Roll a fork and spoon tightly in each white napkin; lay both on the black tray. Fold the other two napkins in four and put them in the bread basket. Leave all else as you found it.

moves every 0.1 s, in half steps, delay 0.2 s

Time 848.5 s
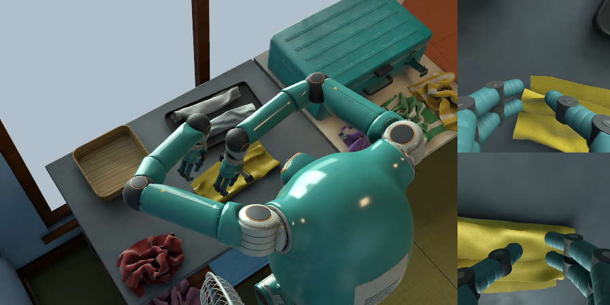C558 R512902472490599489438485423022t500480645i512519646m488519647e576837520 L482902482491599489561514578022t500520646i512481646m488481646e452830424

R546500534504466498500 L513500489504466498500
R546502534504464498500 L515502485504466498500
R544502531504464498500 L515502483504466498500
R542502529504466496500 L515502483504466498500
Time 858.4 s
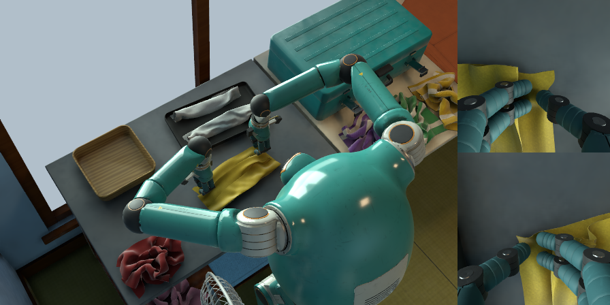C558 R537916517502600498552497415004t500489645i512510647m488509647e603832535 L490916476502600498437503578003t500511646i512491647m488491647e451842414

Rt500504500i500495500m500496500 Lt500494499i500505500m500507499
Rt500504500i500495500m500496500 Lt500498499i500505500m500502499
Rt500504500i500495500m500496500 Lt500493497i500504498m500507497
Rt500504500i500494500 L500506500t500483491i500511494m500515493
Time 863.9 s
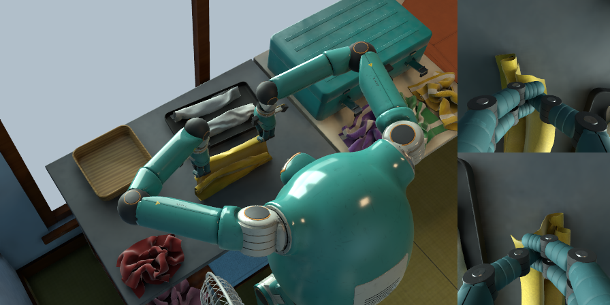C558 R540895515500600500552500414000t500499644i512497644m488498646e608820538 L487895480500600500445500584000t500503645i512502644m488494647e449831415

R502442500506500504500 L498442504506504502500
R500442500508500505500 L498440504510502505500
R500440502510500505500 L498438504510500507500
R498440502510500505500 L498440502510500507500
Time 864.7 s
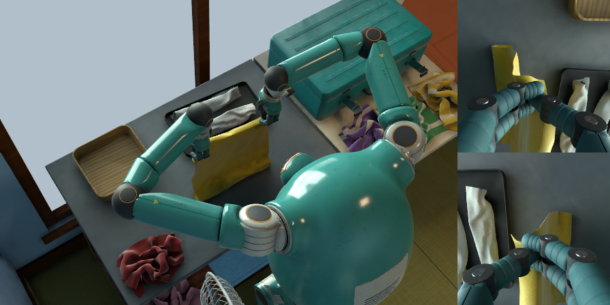C558 R539870516493599511551513415000t500499644i512496644m488498646e611805537 L486870481493599512449486585000t500503644i512502644m488494647e448818413

R495450508510500505500 L496450506508500507500
R493452510510500505500e505468492 L493452510508500505500
R493452512508500505500e505468492 L493452513508500505500
R493454513508500505500 L493454513508500505500
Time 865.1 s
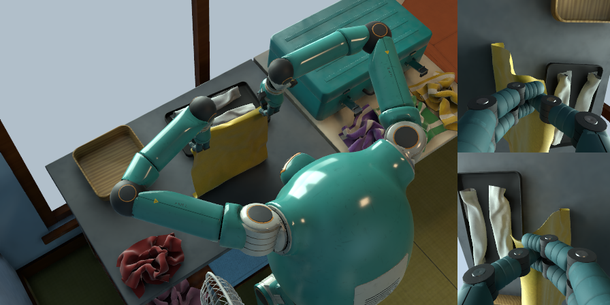C558 R539858517489598518551521416000t500499643i512496644m488498646e613798536 L485858482489598518449479584000t500503644i512502644m488494647e448812412

R491460515508500505500 L493458513508500505500
R491458515508500505500 L491458515510500505500
R491466513508500505500 L491466513508500505500
R491472513508500505500 L491472513508500505500
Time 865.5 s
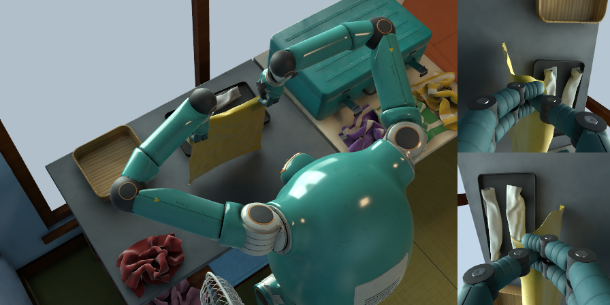C558 R537848520485596524550528418000t500499643i512496644m488498646e613792535 L483848486485596524450472582000t500503644i512502644m488494647e448808413

R493478513508500505500 L491476513508500505500
R493480513506500502500 L491482511
R493484512504500502500 L493486512504500502500
R493490510504500502500 L493490512504500502500
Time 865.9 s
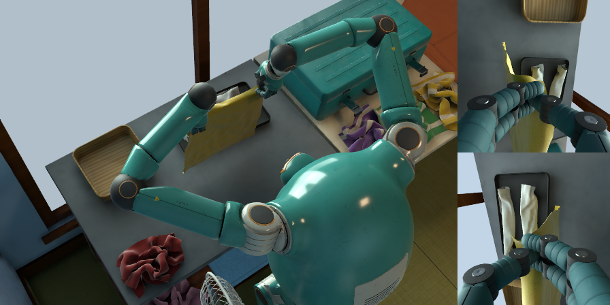C558 R535842523482594529549534420000t500500643i512496644m488498646e614790534 L481841489482594530451465580000t500503644i512502644m488494647e449805413

R496494506 L495494508
R498498502 L500498502
hold
hold
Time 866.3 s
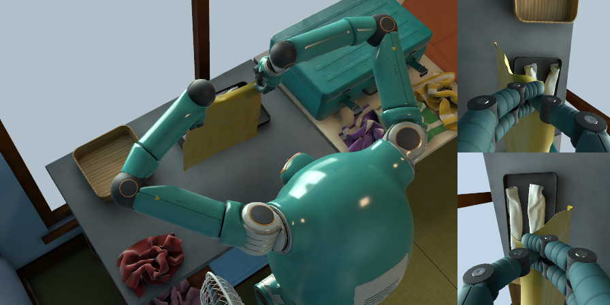C558 R533839525481593532548537421000t500500643i512496644m488498646e613789533 L480839491481593532452463579000t500503644i512502644m488494647e449805414

hold
hold
hold
hold
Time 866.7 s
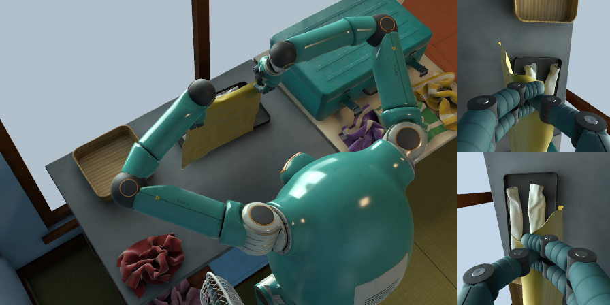C558 R533839525481593532548537421000t500500643i512496644m488498646e613789533 L480839491481593532452463579000t500503644i512502644m488494647e449805414

hold
hold
hold
hold
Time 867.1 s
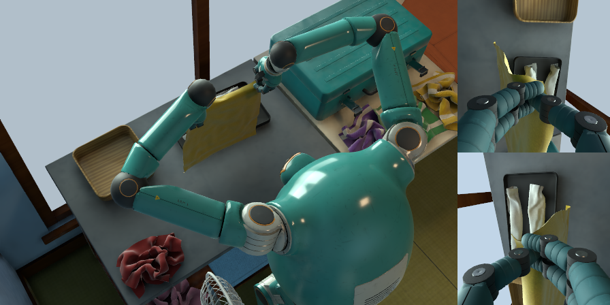C558 R533839525481593532548537421000t500500643i512496644m488498646e613789533 L480839491481593532452463579000t500503644i512502644m488494647e449805414

hold
hold
hold
hold
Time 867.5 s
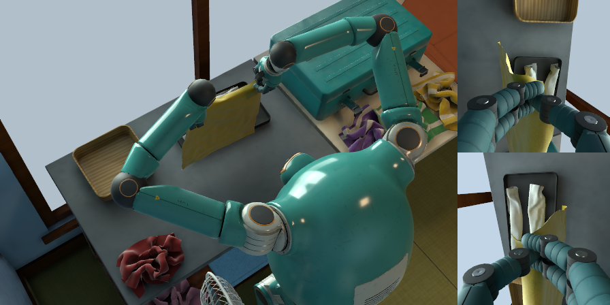C558 R533839525481593532548537421000t500500643i512496644m488498646e613789533 L480839491481593532452463579000t500503644i512502644m488494647e449805414

hold
hold
hold
hold
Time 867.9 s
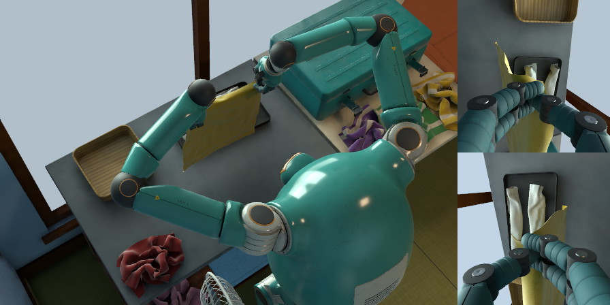C558 R533839525481593532548537421000t500500643i512496644m488498646e613789533 L480839491481593532452463579000t500503644i512502644m488494647e449805414

hold
hold
hold
hold
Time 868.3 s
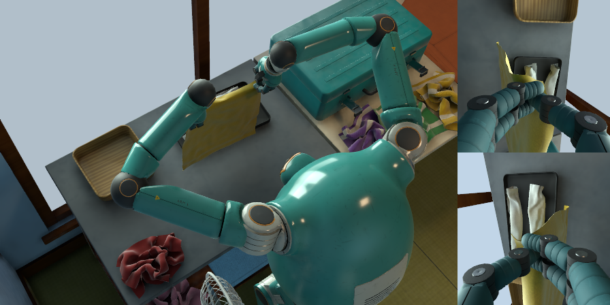C558 R533839525481593532548537421000t500500643i512496644m488498646e613789533 L480839491481593532452463579000t500503644i512502644m488494647e449805414

hold
hold
hold
hold
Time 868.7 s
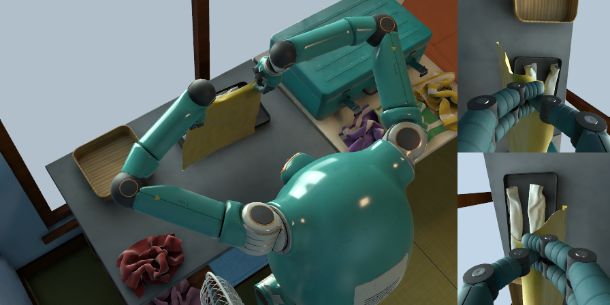C558 R533839525481593532548537421000t500500643i512496644m488498646e613789533 L480839491481593532452463579000t500503644i512502644m488494647e449805414

R498512506498500500500 L493510508498500500500
R493522512496500498500 L489522517496500498500
R493528513494500498500 L488528519494500498500
R495528510496500498500 L491528513496500498500
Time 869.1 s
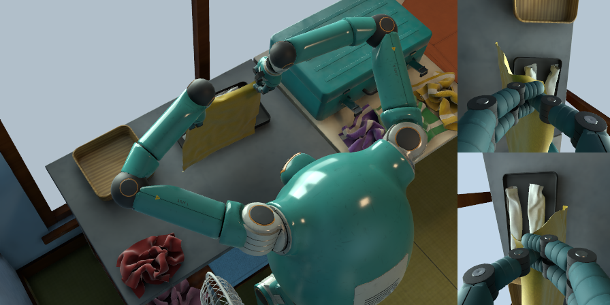C558 R533841526481593531548536420000t500500643i512496644m488498646e613789534 L479841492481593531452464580000t500503644i512502644m488494647e449805414

R500528504496500498500 L495528508496500498500
R500528500494500496500 L498528504496500498500
R502530496494500496500 L500528498494500496500
R505530492492500495500 L502530494492500495500
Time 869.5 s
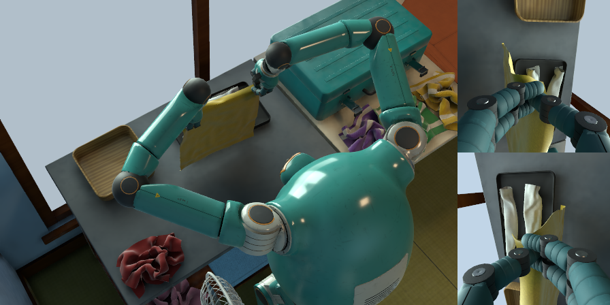C558 R532847527483595527549532419000t500500643i512496644m488498646e612793535 L478847494483595527451468581000t500503644i512502644m488494647e449808417

R507530487492500495500e500508502 L507530487492500495500
R511530483492500495500 L512530481492500495500
R514530479492500495500 L512530477492498495500
R514532477490500495500 L514532477490500495500
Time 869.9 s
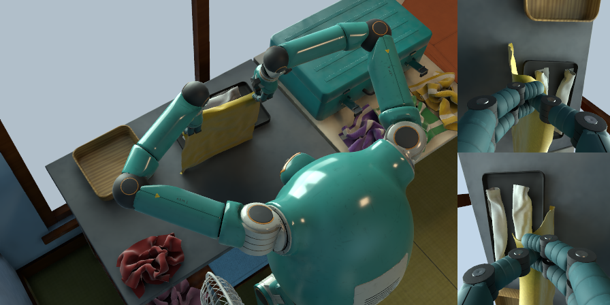C558 R533853525486597522550526417000t500500643i512496644m488498646e611796535 L479853493486596523450474583000t500503644i512502644m488494647e449811417

R514532477490500495500 L514532479490500495500
R516532477490500493500 L514534477490500493500
R516532475490500493500 L516534475490500493500
R516532473490500493500 L516532473490500493500
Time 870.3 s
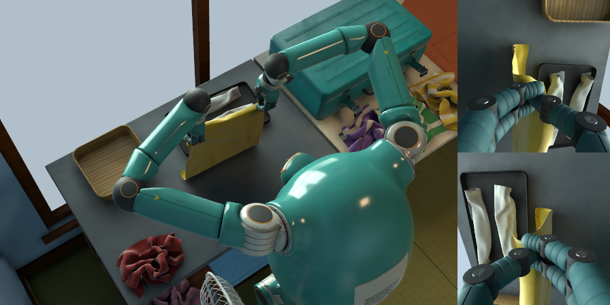C558 R537860520490598516551519416000t500500643i512496644m488498646e612799536 L482860487490598516449481584000t500503644i512502644m488494647e448814416

R518534471490500493500 L516532471488500495500
R518534471490500495500 L516532471488500495500
R516534473488500495500 L518534471490500493500
R516532473488500493500 L518534471490500493500
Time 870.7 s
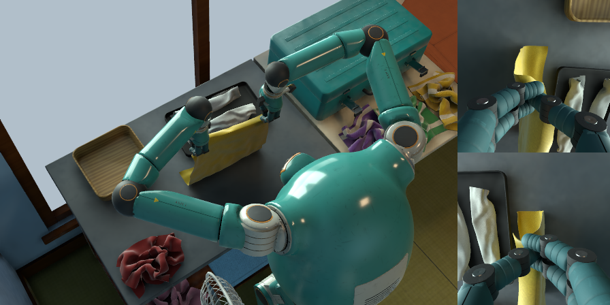C558 R540867514495599509551510415000t500500643i512496644m488498646e611803537 L486867481494599508448490585000t500503644i512502644m488494647e448817415

R516532471490500493500 L516532473490500493500
R518532471490500493500 L516532473490500493500e498508494
R518532473490500495500e500514502 L516534473490500495500
R516532475490500495500 L516532473490500495500
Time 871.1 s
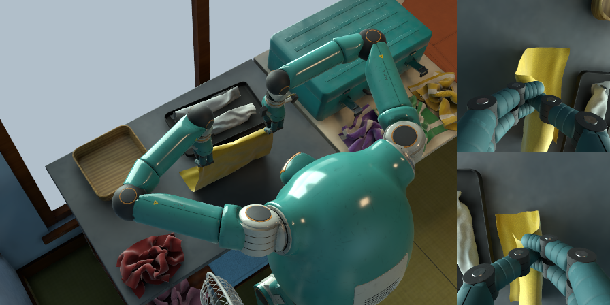C558 R544874508499600501552502414000t500500643i512496644m488498646e611808538 L490874475499600502448498585000t500503644i512502644m488494647e448820413

R516532475492500495500 L516532473490500493500
R516532475490500493500 L514532475490500493500
R514530475490500493500 L514530477490500495500
R514526479490500495500 L514526479492500495500
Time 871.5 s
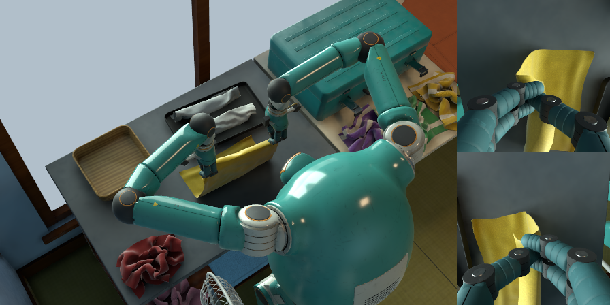C558 R548881502503600495552494415000t500500643i512496644m488498646e611811538 L493881469503600494448506585000t500503644i512502644m488494647e447823412

R514524479492500495500 L512524479492500495500
R511524483494500496500 L510524481492500495500
R509522483494500496500 L509522485494500496500
R509518487494500498500 L507520487494500498500
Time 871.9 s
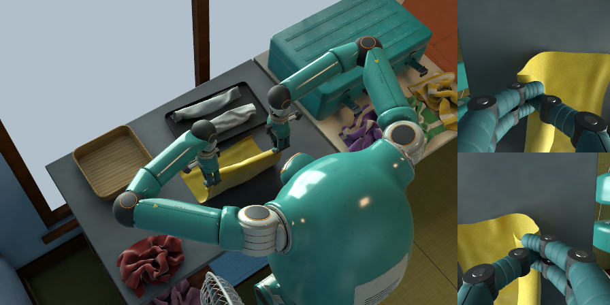C558 R551887497507599488551487415000t500500643i512496644m488498646e611816538 L496887464507599488448513584000t500503644i512502644m488495647e447826411

R505510492 L505510490
R502504498
L500500500
hold
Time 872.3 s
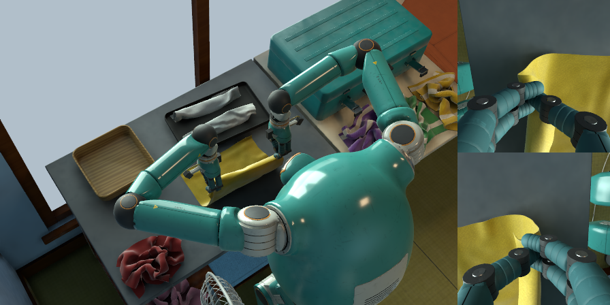C558 R552890495508599486551483416000t500500643i512496644m488498646e611819538 L498890462508599485449517584000t500503644i512502644m488495647e448829411

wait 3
R496496506 L496498506
R491494511 L491496511502500500500
R489494515502500500500 L489494515504500500500
R489496515 L487496517
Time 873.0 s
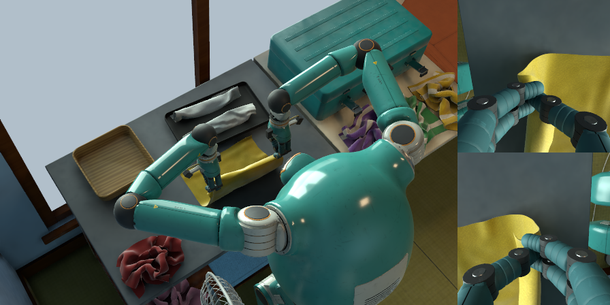C558 R551890496508599486551483416000t500500643i512496644m488498646e611819538 L497890463508599485449517584000t500503644i512502644m488495647e448829411

R487498517504498500500 L487498517502502500500
R486500519 L486500519504502502500
R486502519504500502500 L486502519504500502500
R486504521 L486506521
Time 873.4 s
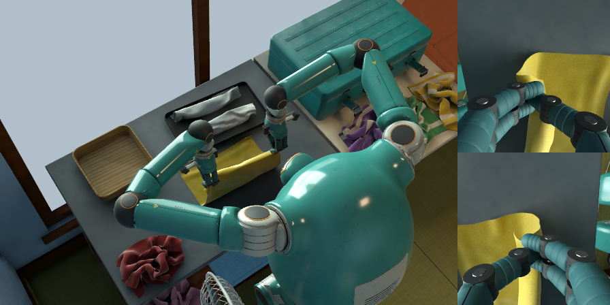C558 R549889499508599487552485416000t500500643i512496644m488498646e610818538 L494889466508599487449515585000t500503644i512502644m488495647e448828412

R486510523504500502500 L486510521502500502500
R484514525504500502500 L484512523504500502500
R482516525 L482516525504500502500
R482518527502500502500 L482518525504500502500
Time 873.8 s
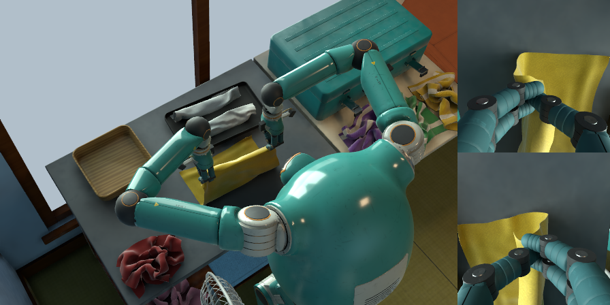C558 R546891504507599490552488415000t500500643i512496644m488498646e609819538 L491891471506599489449512585000t500503644i512502644m488495647e448829413

R484520525504500502500e492504497 L484520523504500502500
R484520523504500502500e492502497 L486520521504500502500
R484518521504500502500 L486520519
R486522521 L486520519
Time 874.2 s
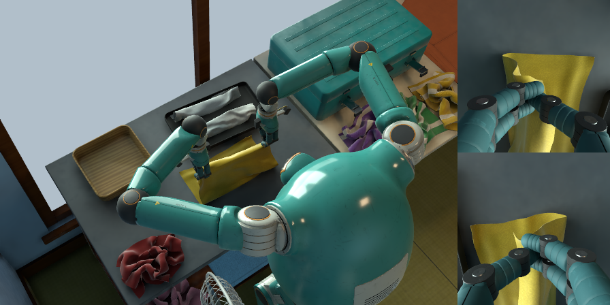C558 R542894509506599492552490415000t500500643i512496644m488498646e607821538 L488895476505600492448510585000t500503644i512502644m488495647e449831415

R486522521502500502500 L486522521502500502500
R486524521502500502500 L484524521504500502500
R486524519504500502500 L487526517
R487526517 L489526515502500502500
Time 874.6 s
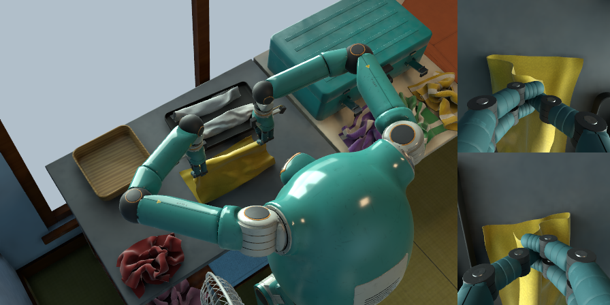C558 R539899514504600493552492415000t500500643i512496644m488498646e606823537 L485899481504600493449508585000t500503644i512502644m488495647e450833417

R489524515 L489524513502500502500
R491524513502500502500 L491522513
R491522511 L491520511504500500500
R493520510 L493520510
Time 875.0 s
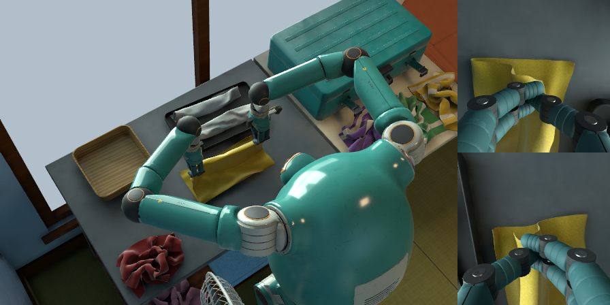C558 R536904517504600494552493415000t500500643i512496644m488498646e604826536 L482905484503600495448506585000t500503644i512502644m488495647e451836419

R493518510502500500500 L493518508502500502500
R493518508 L493518508
R493518508502500502500 L494518506
R495516508 L496518504502500500500
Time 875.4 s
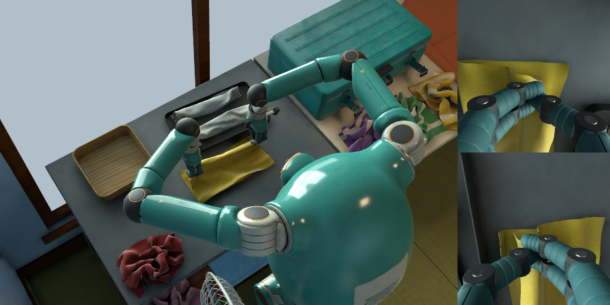C558 R535909520503600496552495415000t500500643i512495644m488498646e602828536 L481909486502600496448504586000t500503644i512502644m488495647e452838420

R496516506502500502500 L496516504
R496514504 L496514502502500502500
R498508500502500500500 L498508502
hold
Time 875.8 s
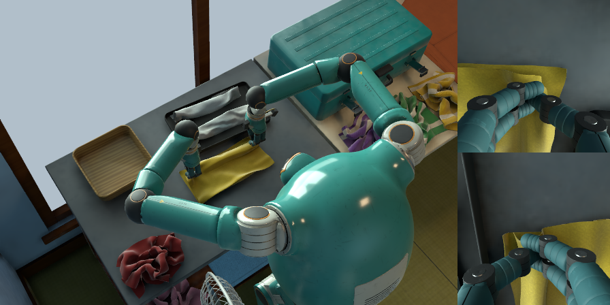C558 R533912521502600497552496415000t500500643i512495644m488498646e602831535 L480912487502600497448504586000t500503644i512502644m488495647e452840420

hold
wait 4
L500498500
hold
hold
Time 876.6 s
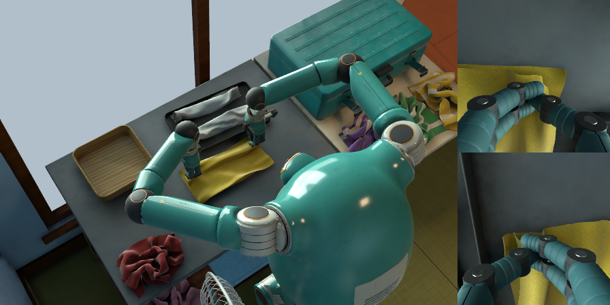C558 R533913521502600497552497415000t500500643i512495644m488498646e601831535 L480913487502600498448503586000t500503644i512502644m488495647e452840420

hold
R500504502t500517489i500490493m500485491 L498504500t500480488i500510494m500520490
R498508504t500503496i500503499m500499497 L498506502t500494495i500498499m500507495
R498508504t500486501i500518502m500515500 L498506502t500511500i500484502m500492499
R498504504t500480502i500523503m500518501 L498504504t500517501i500481502m500487499
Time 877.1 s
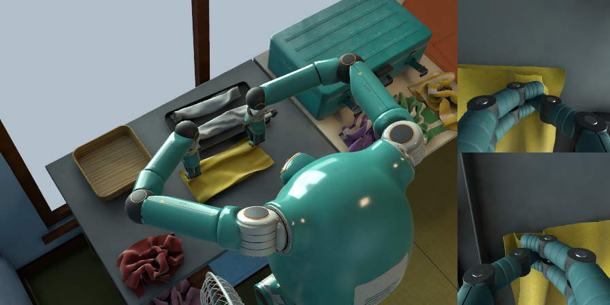C558 R533913521502600497552497415000t500500643i512496644m488499646e601831535 L479913487502600498448503586000t500503644i512501644m488494647e452840420

R498502504t500480504m500517502 L498502504t500519502i500483503m500485500
R498500504t500485504 L498500504t500511502m500490501
R498498504t500495501 L498498504m500496501
R498498504 L498498504t500499500
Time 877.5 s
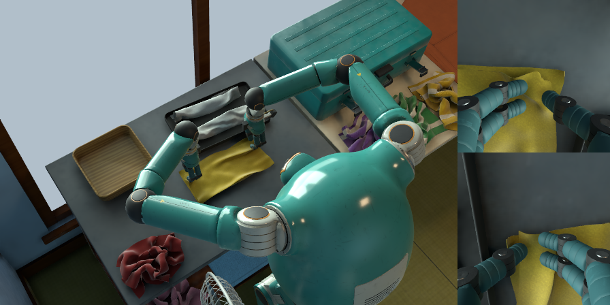C558 R533914522502600497552497415016t500482645i512515646m488515646e601832534 L479914488502600497448503586019t500519645i512484646m488483646e453841420

R498492504 L498492504
R498484502 L498486504
R500476502 L498478504
R500474500 L500474502
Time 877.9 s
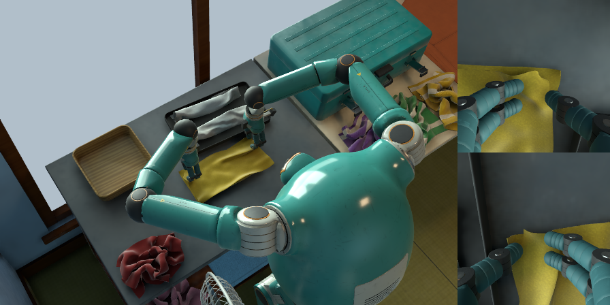C558 R532913523502600497552497415021t500480645i512519647m488518647e601832534 L478913489502600498448503586022t500520646i512482647m488481647e453840421

R498472500500504500500 L498472502500502500500
R496470496500508500500 L498470502500506500500
R495468492500510500500e498476502 L500468502500510498500
R495468490500508500500 L500468502500510500500
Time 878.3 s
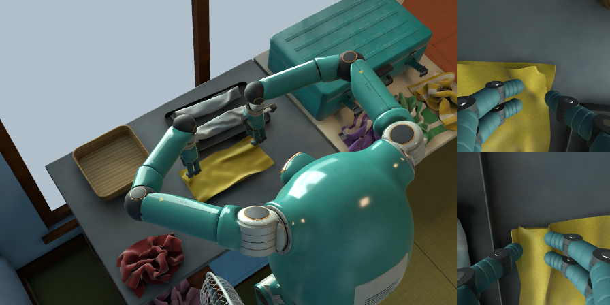C558 R532907523502600498550497414022t500480645i512519647m488518647e601829535 L478907489501600498449503586022t500520646i512482647m488481647e452838421

R496480494500506500500 L500480500
hold
R500500500
hold
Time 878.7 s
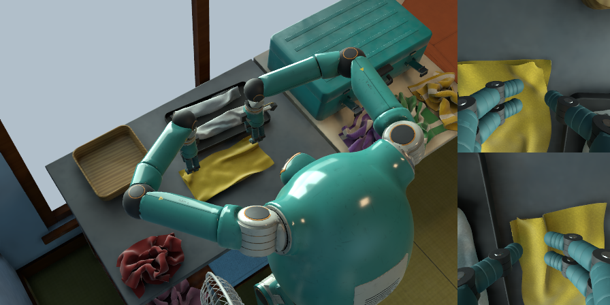C558 R531902521501600498546497411022t500480645i512519647m488518647e601825535 L478902489501600498454503589022t500520646i512482647m488481647e451835421

hold
hold
hold
R500498500
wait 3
R495496490500508500500 L498496502500510500500
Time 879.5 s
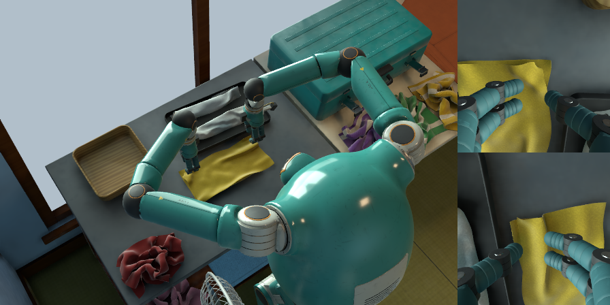C558 R531902521501600497546497411022t500480645i512519647m488518647e601825535 L478902489501600498454503589022t500520646i512482647m488481647e451835421

R490492477500518500500 L498492502498520500500
R483486463500528500500 L498488502498528500500
R479484456498534500500 L498488502500532500500
R476486452498536500500 L498488502500536500500
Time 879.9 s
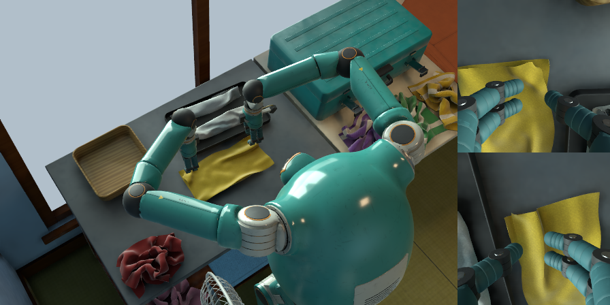C558 R530901518501600497537497407022t500480645i512519647m488518647e599825535 L478901490501600497463503593022t500520646i512482647m488481647e451834422

R476490452500534500500 L498490502500536500500
R474494452500534500500 L500494502500536500500
R474496452500536500500 L500496500500536500500
R474498450500536500500e463498481 L500500500498536500500
